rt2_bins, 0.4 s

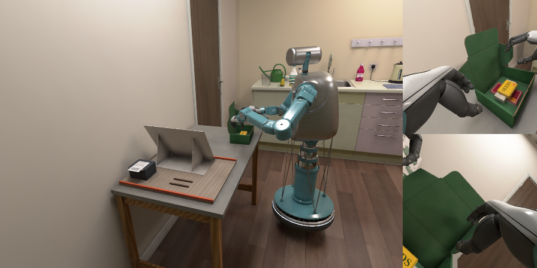R 494 -73 167, 76 -4 -65, 66 8 75, 54, tips 15 12 124, 21 82 126, 4 81 125. L 494 174 161, -8 -49 -87, -91 39 -14, 42, tips 16 -18 125, 21 -75 125, 4 -75 125. Base. Camera 186 1810 771, 32 -87 -37, -95 -32 -6

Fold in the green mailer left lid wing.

0 128 128 128 128 127 127 110 128 128 128 128 128 128 128 128 128 156 141 130 78 107 133 144 128 128 128 128 128 128 128 128 128 128 128 128
